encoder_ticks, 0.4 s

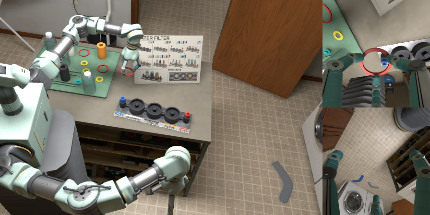R joints 117 31 -107 59 -112 123 74, 599 -283 321, 0 0 -100, 0 100 0, 142, tips 0 -82 147, 71 41 147, -71 41 147. L joints 115 68 -113 85 -115 121 -25, 441 480 202, -14 -8 -99, 99 1 -14, 56, tips 0 33 147, 33 -19 147, -33 -19 147. Torso joints 381. Base. Camera 455 -686 1321, 11 62 -78, 99 -6 9
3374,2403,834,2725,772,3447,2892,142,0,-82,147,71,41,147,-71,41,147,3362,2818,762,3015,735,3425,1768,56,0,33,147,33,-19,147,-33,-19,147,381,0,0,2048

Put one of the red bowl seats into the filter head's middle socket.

3373,2403,834,2724,772,3447,2891,142,0,-82,147,71,41,147,-71,41,147,3303,2775,797,3011,758,3361,1841,42,0,23,144,20,-11,144,-20,-11,143,381,0,0,2048
